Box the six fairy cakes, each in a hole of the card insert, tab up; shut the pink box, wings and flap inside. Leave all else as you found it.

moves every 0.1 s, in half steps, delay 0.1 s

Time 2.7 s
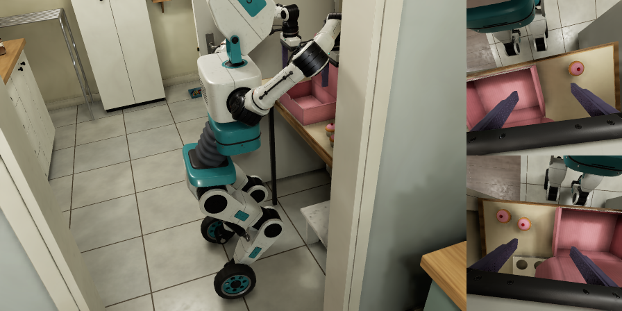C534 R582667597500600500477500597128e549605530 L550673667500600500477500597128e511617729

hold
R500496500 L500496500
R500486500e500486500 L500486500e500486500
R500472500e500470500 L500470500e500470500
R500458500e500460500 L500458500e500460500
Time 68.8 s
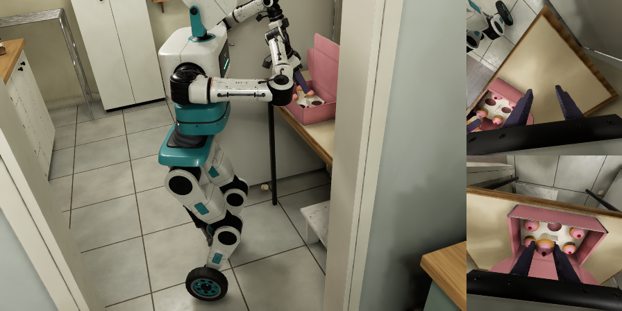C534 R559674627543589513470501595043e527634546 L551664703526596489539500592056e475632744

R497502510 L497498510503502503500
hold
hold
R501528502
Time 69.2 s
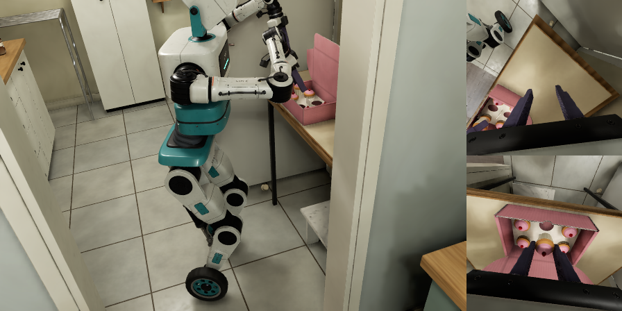C534 R558675632544589513471500596043e527634550 L550663706523597489543500590056e475632744

R503556501
R503566501
R503564501
R500556500e495522493
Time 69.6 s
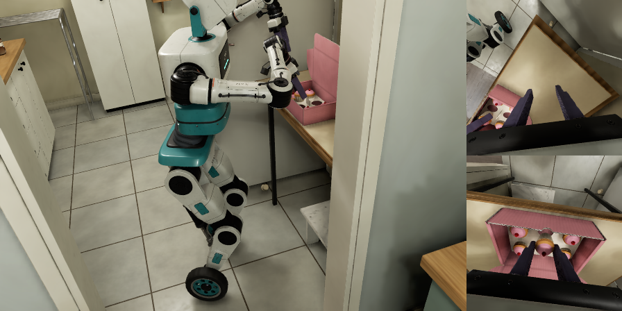C534 R558685632544589513471500596043e527640549 L550663707523597489543500590056e475632744

R500542500
R500522496
R503508490
hold
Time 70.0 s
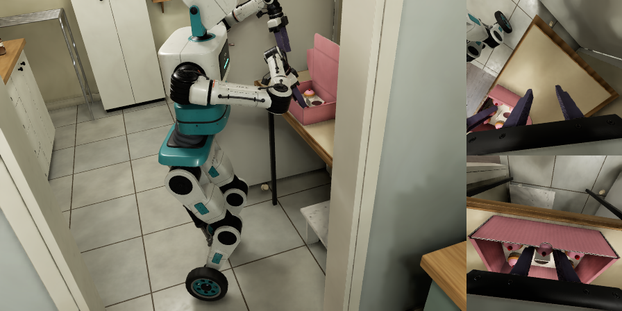C534 R558694632544589513471500596043e526644548 L550663707523597489543500590056e475632744

R501500497500500500509
R500498500
hold
hold
hold
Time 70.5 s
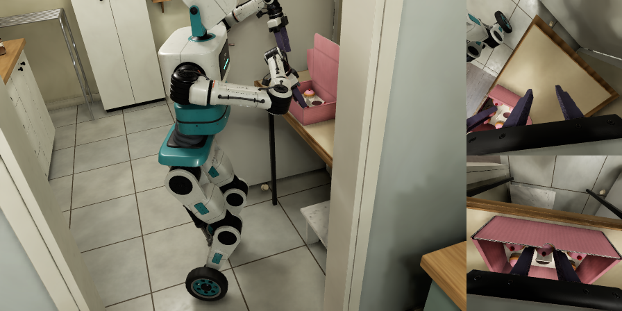C534 R559694631544589513471500596043e526644547 L550663707523597489543500590056e475632744

hold
hold
hold
hold
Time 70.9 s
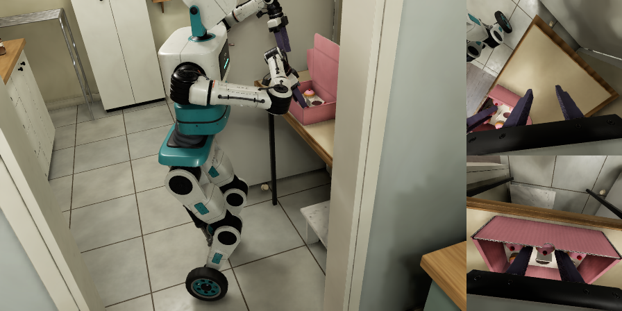C534 R559694631544589513471500596052e526644547 L550663707523597489543500590056e475632744

hold
R498474501 L498502479500496500505
R497446499 L497502458501494502500
R497428497 L496500450501492502500
R493422494501500502503 L497502448501492502500
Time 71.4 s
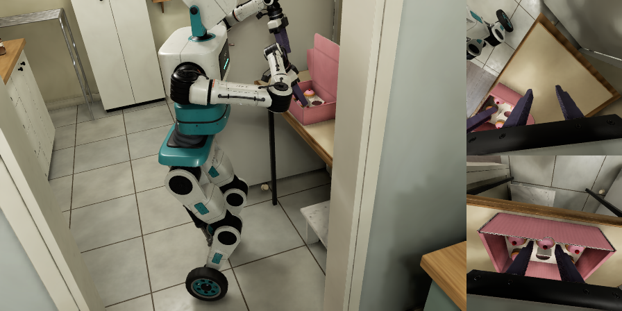C534 R558688631544589513471500596052e526641548 L550664702523597490541500591056e476630744

R479428478500502504500 L497502448501492502500
R464444456497506510500e504452473 L495502448499492503500
R448468432497510514500e502440448 L494502446499492503500
R436486415496512517500 L496502446501492504500
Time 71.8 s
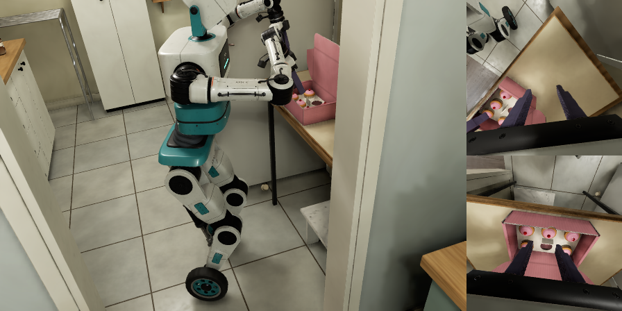C534 R554673626541590512472500596055e528633545 L549664691522597492535500594061e481624743

R433498404495512519500 L497502448501490504500
R437504402495512521500 L497502448499490503500
R444508399496512519500e472426399 L497502448499492503500e530458484
R452512396495510515500e462424390 L495500448501492502500e533450479
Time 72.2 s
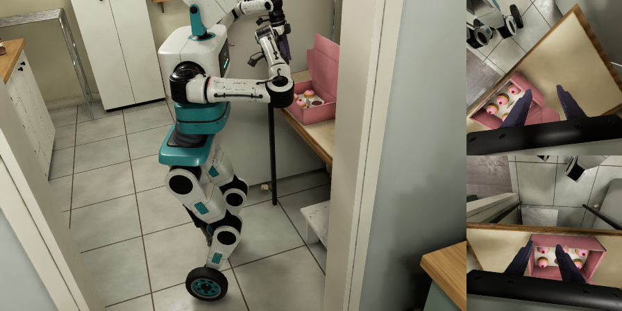C534 R540671606530595507481499598055e526630530 L549665679520598495528500596061e490615740

R460516391497510514500e456488395 L494498446501492502500
R469524390499508513500 L496502446499492503500
R475524390498508511500 L497504448499492503500
R474524392498508511500 L495502448499492503500
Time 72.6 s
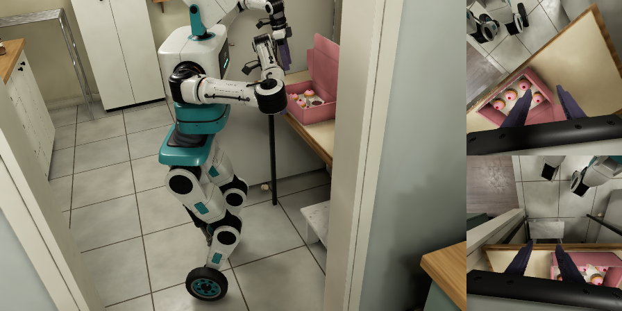C534 R532674583522598504487499599055e516622506 L548665667519598496521499598061e498604735

R476524392499508509500 L495500448499492503500
R476524392499506509500 L497502448499492503500
R476524393497506510500 L496502446501492502500
R476524393497508510500 L496502446499492503500
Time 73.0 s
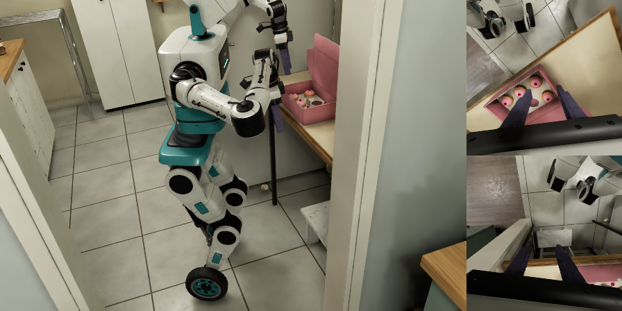C534 R527679559515599503493498600055e497627486 L547665656517599498515500599061e507597727

R476522392499508509500 L497502448499492503500
R474522392499506509500 L495502448499492503500e528470451
R473522395497506508500 L496502450499492503500
R469522396497506508500 L496500456499492503500
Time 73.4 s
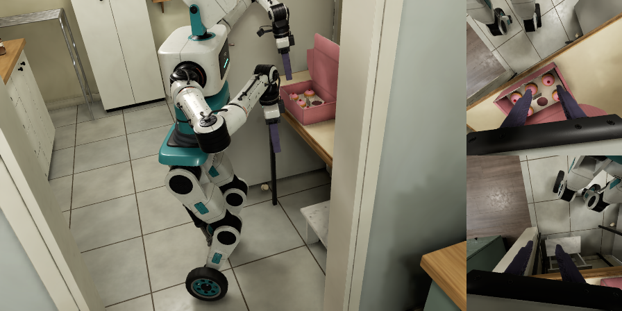C534 R521685535509600502498498600055e473629473 L546666644515599499509500600061e515590716

R461520399498508507500 L498500473
R453518400498508507500
R443518406498506505500
R435518414500506504500 L501500502500500500500
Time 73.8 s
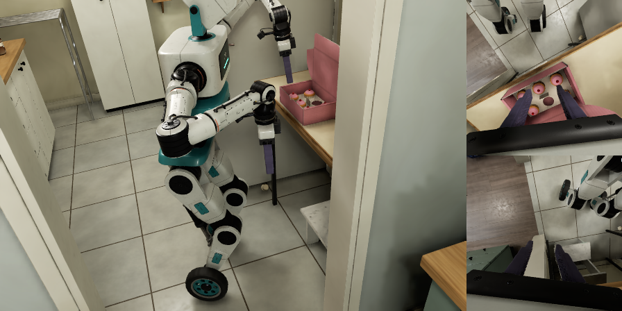C534 R513689512503600501503499600055e449626469 L546666637514599499505500600061e518587710

R424516420500506504500
R416514427499506503500e391474533
R411512436498506501500e391476544
R407510441498506501500e396480553
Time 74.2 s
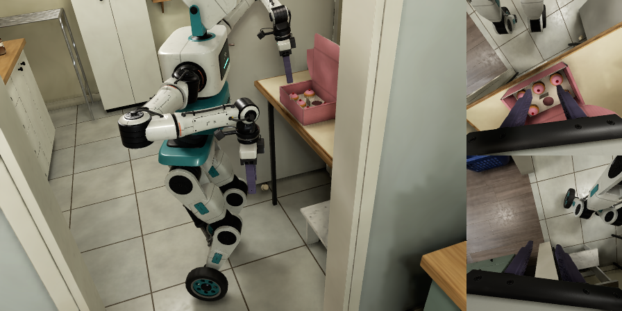C534 R497693494501600501508499600055e424620474 L546666638514599499505500600061e518587710

R404510445499506503500 L500500500
R407510448499506503500
R421508455498504501500
R440506467
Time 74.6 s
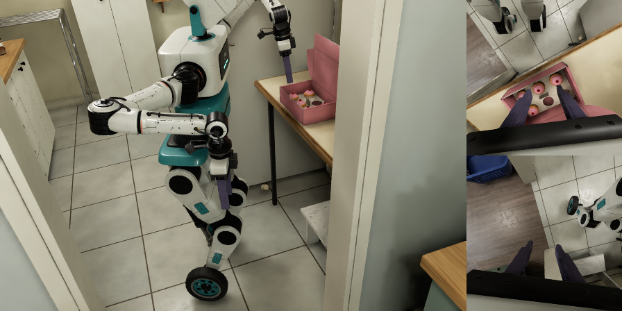C534 R477695481500600500512500599055e402615487 L546666638514599499505500600061e518587710

R468504482500502500500
R489502494
hold
hold
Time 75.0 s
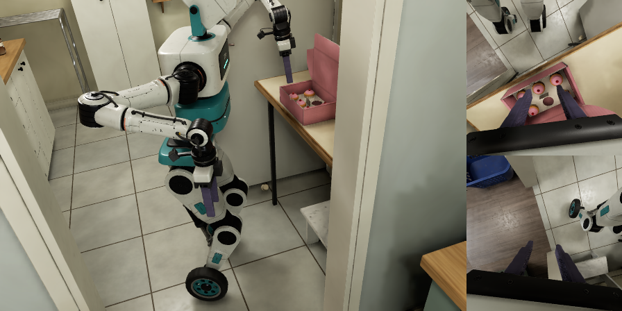C534 R468696477501600500513499599055e396613493 L546666638514599499505500600061e518587710

B497500499
B488500498
B476500495
B463500492
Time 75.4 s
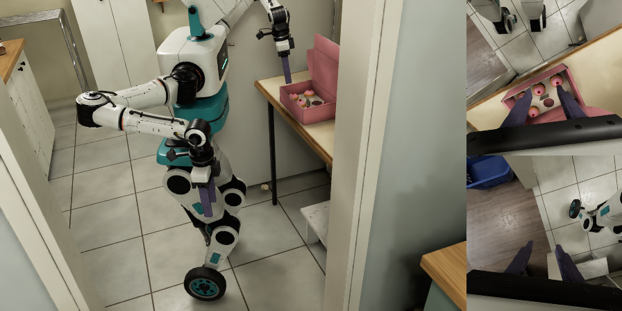C534 R465696477500600500514500599055e394613493 L543666638513599499505500600061e516587710

R498498501500500500500 B453500489
B445501488
B440501487
R498500501 B438501486
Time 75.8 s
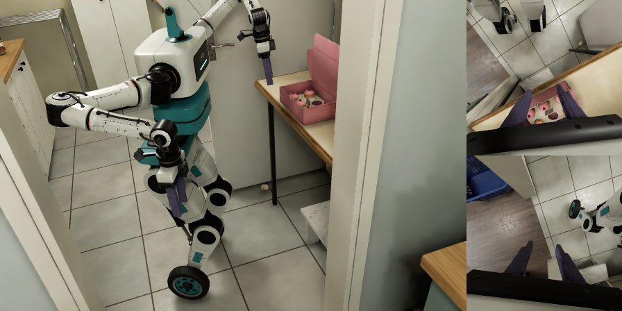C534 R439696480500600500517500599055e371613497 L522666638514599499509500600061e500587711

B439501486
B442501487
B448500488
B456500490
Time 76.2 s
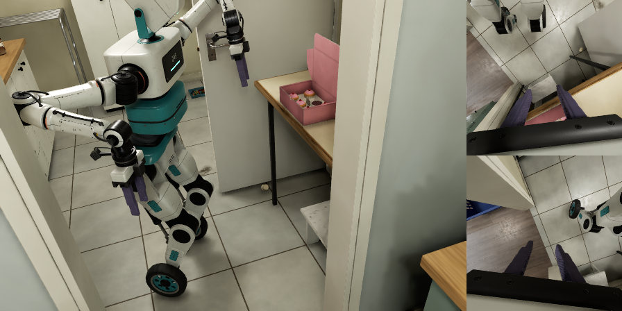C534 R407696485500600500521500598055e340613505 L497666639514599498513500599061e478587713

B466500492
B477500495
B490500498
B497500504
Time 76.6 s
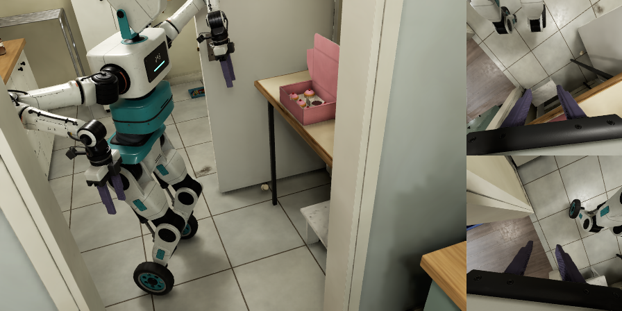C534 R391696487501600500523500597055e321613510 L484666639514599498515500599061e464587714

B497500514
B492500525
R498498501 B487500536
B484500546
